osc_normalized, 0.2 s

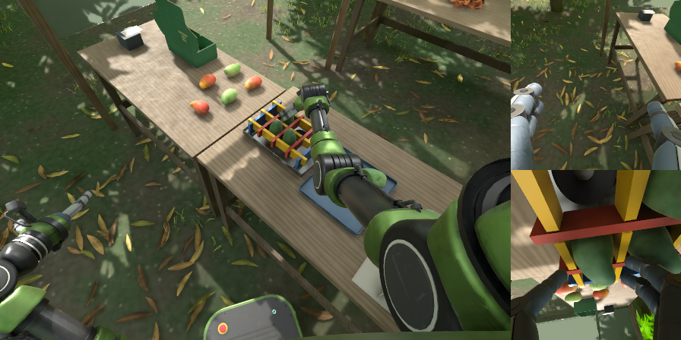R 814 -368 116, 43 34 -84, -51 86 9, 69, tips 0 -45 146, 12 44 147, -12 39 147. L 472 385 298, 77 28 -57, 34 -94 0, 126, tips 0 75 145, 12 -74 147, -12 -74 147. Base. Head -16 57. Camera 103 -20 862, 52 -15 -84, -27 -96 0

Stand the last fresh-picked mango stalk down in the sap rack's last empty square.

[-0.024, -0.016, 0.094, -0.028, 0.037, 0.013, 0.01, 0.000, 0.008, -0.002, 0.000, -0.020, 0.000, 0.000, 0.000, 0.000, -0.003, 0.001, 0.001, 0.000, 0.000, 0.000, -1.00, 0.000, 0.000, 0.000, 0.000, 0.000, 0.000, 0.000, 0.000, 0.000, 0.000, 0.000, 0.000, 0.000, 0.000]
